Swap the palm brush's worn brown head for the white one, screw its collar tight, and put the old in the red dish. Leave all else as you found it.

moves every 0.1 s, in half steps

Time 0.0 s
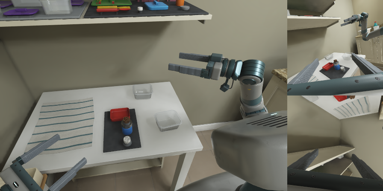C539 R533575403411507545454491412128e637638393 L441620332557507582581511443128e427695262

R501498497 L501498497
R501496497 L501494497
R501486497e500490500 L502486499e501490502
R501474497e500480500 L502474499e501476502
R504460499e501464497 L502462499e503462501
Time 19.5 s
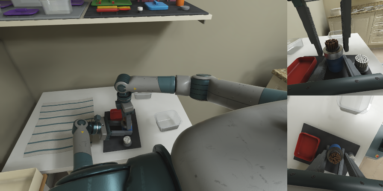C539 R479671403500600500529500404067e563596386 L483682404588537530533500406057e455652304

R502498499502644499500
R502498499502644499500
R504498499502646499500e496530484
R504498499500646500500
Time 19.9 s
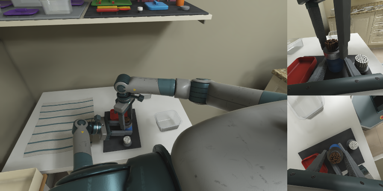C539 R479671403500600500449500414067e562600384 L483682404588537530533500406057e455652304

R504498499500646500500
R502498499500646500500
R502498499500646500500
R503498497500646500500e489532476
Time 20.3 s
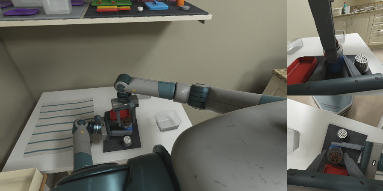C539 R479671403500600499402500480067e562605382 L483682404588537530533500406057e455652304

R503498497502640499500
R503498497502616499500
R502498499502584499500
R502498499500548500500
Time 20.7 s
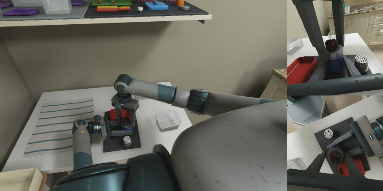C539 R480671403500600500409500542067e561609378 L483682404588537531533500406057e455652304

R502498499
hold
R504498499500502500460
R502498499500500500460
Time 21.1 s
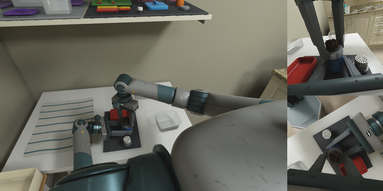C539 R479671403500600500412500547058e561610378 L483682404588537530533500406057e455652304

R502498499500500500460
R502498499500500500490
R504498499500492500490
R504498499500454500490
R504498499502410499500
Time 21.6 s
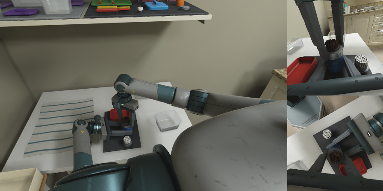C539 R479671403500600500409500542058e561609378 L483682404588537530533500406057e455652304

R502498499500376500500
R502498499500362500500
R502498499500358500500e502472516
R504498499501356502500
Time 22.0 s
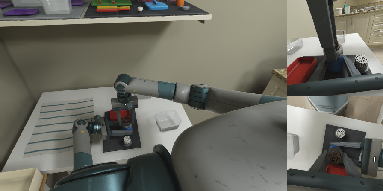C539 R479671403500600500405500470058e562604382 L483682404588537531533500406057e455652304

R504498499501356502500
R502498499500356500500
R501498497500356500500
R501498497500356500500
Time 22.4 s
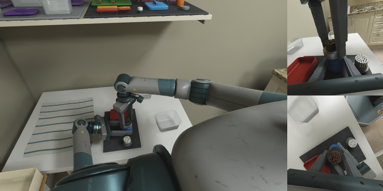C539 R479671403500600500457500410058e562600384 L483682404588537531533500406057e455652304

R501498497500356500500
R503498497500356500500e501478508
R503498497500356500500
R504498499500356500500
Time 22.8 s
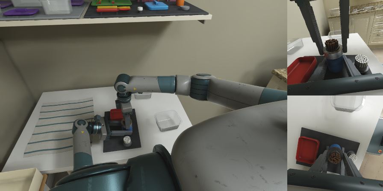C539 R479671403500600500537500407058e563595386 L483682404588537531533500406057e455652304

R502496499500356500500
R502496499500356500500
R501496497500356500500
R503496497500356500500e493486503
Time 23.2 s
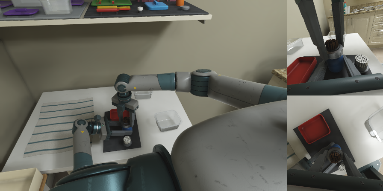C539 R479671403500600500593500463058e563591388 L483682404588537530533500406057e455652304

R503494497500356500500
R503494497500356500500
R503494497500356500500
R503494497500360500500
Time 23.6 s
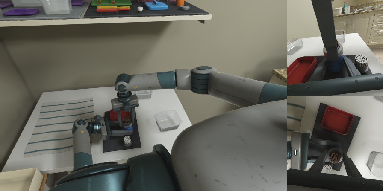C539 R479671403500600500590500543058e563589389 L483682404588537531533500406057e455652304

R502492499500380500500
R502492499499406498500
R502494499500442500500
R502496499500470500500
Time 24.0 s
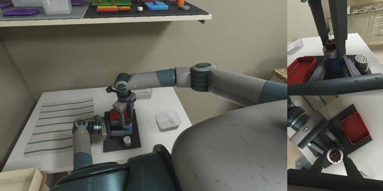C539 R479670403500600500551500586058e562586389 L483682404588537530533500406057e455652304

hold
R504498499
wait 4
R502496499
hold
hold
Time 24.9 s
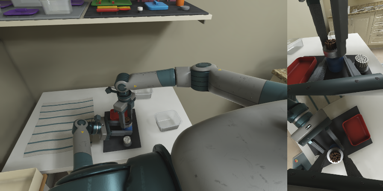C539 R479670403500600500547500588058e562586389 L483682404588537530533500406057e455652304

R501496497
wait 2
R504500499500500500510
R504504499500506500509
R504506499500536500500
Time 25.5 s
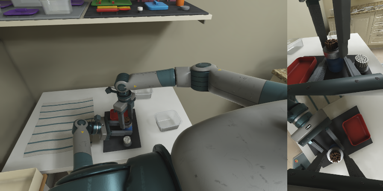C539 R480670403500600500549500587067e562586389 L483682404588537530533500406057e455652304

R502504499500572500500
R501500497500598500500
R501498497500606500500e497520493
R501498497500594500500
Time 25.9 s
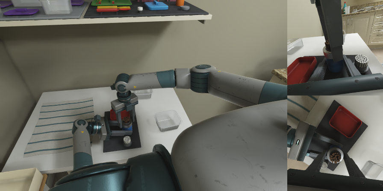C539 R479671403500600500582500558067e562588389 L483682404588537530533500406057e455652304

R504498499500572500500
R502498499500544500500
hold
hold
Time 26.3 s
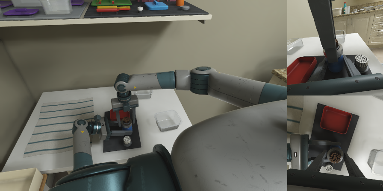C539 R479671403500600500596500528067e562589388 L483682404588537530533500406057e455652304

R504498499500502500460
R504498499500500500460
R504498499501500502460
R502498499501500502490
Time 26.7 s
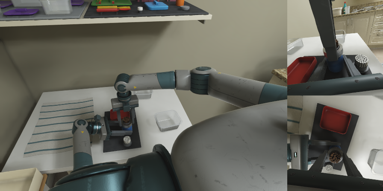C539 R479671403500600500596500528058e562589388 L483682404588537530533500406057e455652304

R502498499500494500490
R501496497500466500490
R501496497500434500500
R502494499500410500500
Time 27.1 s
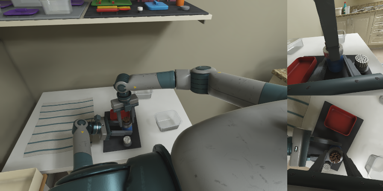C539 R479671403500600500588500548058e562589389 L483682404588537530533500406057e455652304

R504494499500402500500
R502492499500408500500
R503494497501420502500
R501496497501448502500
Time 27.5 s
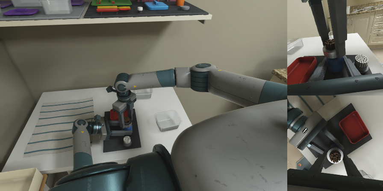C539 R479670403500600500553500585058e562586389 L483682404588537530533500406057e455652304

R504496499500472500500
hold
hold
hold
hold
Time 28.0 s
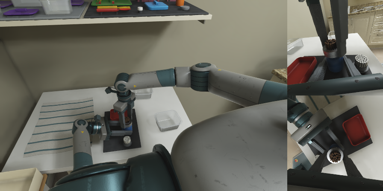C539 R480670403500600500547500588058e562586389 L483682404588537530533500406057e455652304

R501502497501500502510
R501504497501508502509
R501504497500542500500
R502502499500582500500
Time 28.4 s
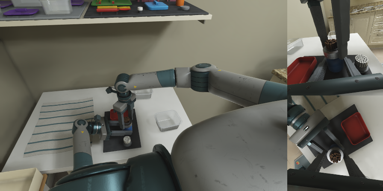C539 R479671403500600500557500582067e562586389 L483682404588537530533500406057e455652304

R502500499500612500500
R504498499500624500500e500522494
R504498499500628500500
R503498497500630500500
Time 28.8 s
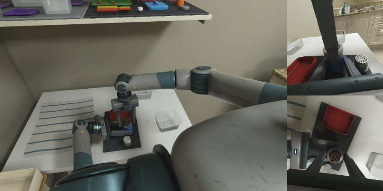C539 R479671403500600500596500527067e562589389 L483682404588537530533500406057e455652304

R502498499500630500500
R501498497500630500500
R502498499500630500500
R502498499500626500500
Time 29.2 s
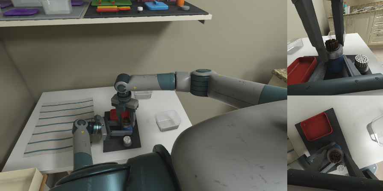C539 R479671403500600500589500455067e562592388 L483682404588537530533500406057e455652304

R504498499500604500500
R503498497500578500500
R503498497500546500500
hold
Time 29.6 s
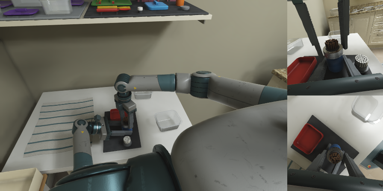C539 R480671403500600499562499421067e563593387 L483682404588537530533500406057e455652304

hold
R502498499501502502460
R502498499501500502460
R502498499500500500460
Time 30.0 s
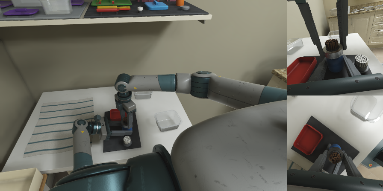C539 R479671403500600500560500420058e563594387 L483682404588537530533500406057e455652304

R502498499500500500490
R502498499500494500490
R502496499500460500490
R504496499500420500500e496494500
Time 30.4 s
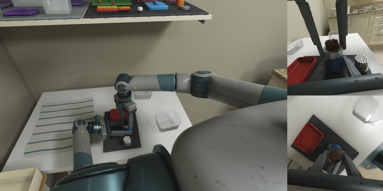C539 R479671403500600499569500427058e563593387 L483682404588537530533500406057e455652304

R501496497500390500500
R503498497501378502500
R501498497501376502500
R504496499500376500500
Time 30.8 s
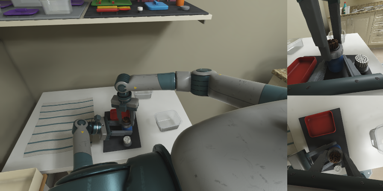C539 R479671403500600500599500487058e563591388 L483682404588537530533500406057e455652304

R502494499500374500500
R502494499502374499500
R504494499500374500500
R504494499500376500500
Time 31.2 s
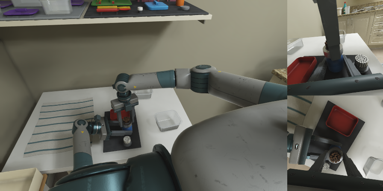C539 R479670403500600500583500555058e562588389 L483682404588537530533500406057e455652304

R502494499500392500500
R502496499500412500500
R501496497500444500500
hold
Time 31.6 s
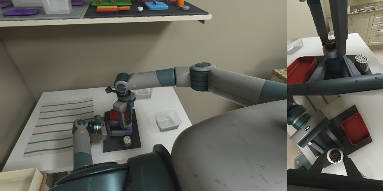C539 R479670403501600500549500587058e562586389 L483682404588537530533500406057e455652304

hold
hold
hold
R504500499501500502510
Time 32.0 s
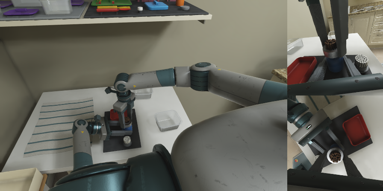C539 R479670403501600500547500588062e562585389 L483682404588537530533500406057e455652304

R504504499501508502509
R504504499500544500500
R502502499500584500500e497520493
R501500497500616500500
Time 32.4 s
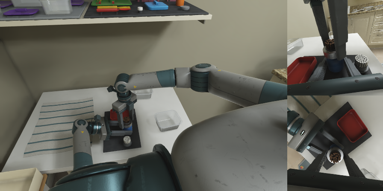C539 R479671403500600500569500572067e562586389 L483682404588537530533500406057e455652304

R501498497500630500500
R504498499500634500500
R502498499500634500500
R502498499500634500500
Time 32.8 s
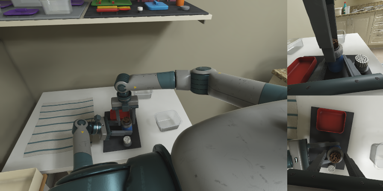C539 R479671403500600500600500505067e562589388 L483682404588537530533500406057e455652304

R502498499500634500500
R501498497500636500500
R504498499500636500500e501526491
R503498497500636500500
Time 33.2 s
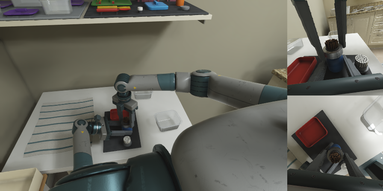C539 R479671403500600499575500434067e562592387 L483682404588537530533500406057e455652304

R504498499500634500500
R501498497500634500500
R502498499502634499500
R501498497502636499500
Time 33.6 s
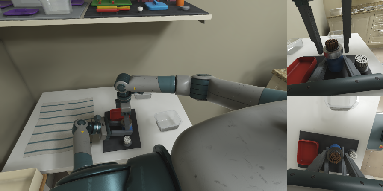C539 R479671403500600499517499402067e563596386 L483682404588537530533500406057e455652304

R502498499502636499500e496528484
R502498499500634500500
R502498499501634502500
R504498499500634500500
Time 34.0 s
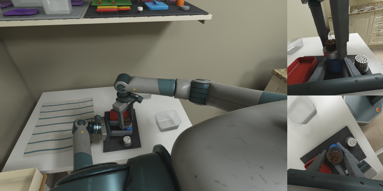C539 R479671403500600500436500423067e562600384 L483682404588537530533500406057e455652304

R504498499502630499500
R504498499500610500500
R502498499500582500500
R504498499500548500500
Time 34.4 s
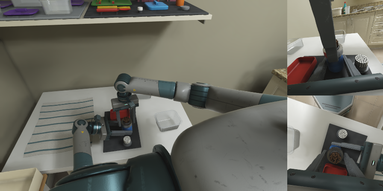C539 R479671403500600500404500472067e562604382 L483682404588537530533500406057e455652304

hold
hold
R501498497502502499460
R501498497500500500460
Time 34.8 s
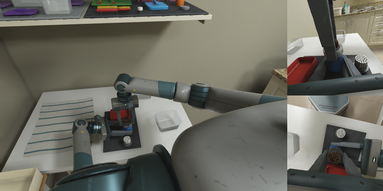C539 R480671403500600500402500478058e562604382 L483682404588537530533500406057e455652304

R502498499500500500460
R502498499500500500490
R502498499500492500490
R502498499500458500490
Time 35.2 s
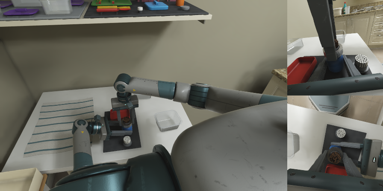C539 R479671403500600500403500476058e562604382 L483682404588537531533500406057e455652304

R501498497501416502500
R503498497501386502500e502482510
R504498499501372502500
R504496499500368500500
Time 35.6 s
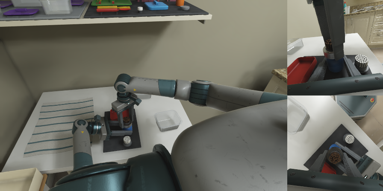C539 R479671403500600500435500424058e563601384 L483682404588537531533500406057e455652304

R502496499500368500500
R502496499500368500500
R502496499500368500500
R503498497500366500500
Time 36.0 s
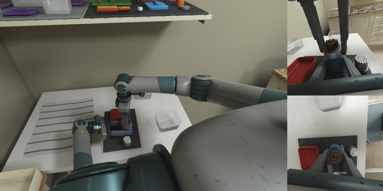C539 R479671403500600500495500400058e563597386 L483682404588537531533500406057e455652304

R503496497500366500500e496484506
R501496497500366500500
R502496499498366501500
R502496499500366500500
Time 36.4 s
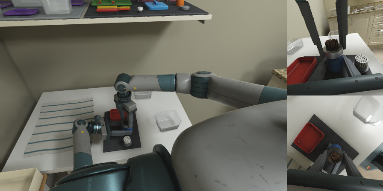C539 R479671403500600500573500431058e563594387 L483682404588537531533500406057e455652304

R504496499500368500500
R503498497500368500500
R504498499500368500500
R502496499500366500500
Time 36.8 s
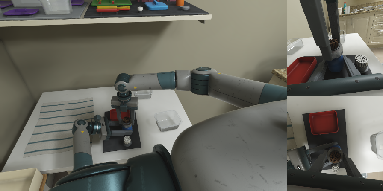C539 R480671403500600500600500490058e563590388 L483682404588537531533500406057e455652304

R501494497500366500500
R501494497500366500500
R501494497500370500500
R504494499500388500500
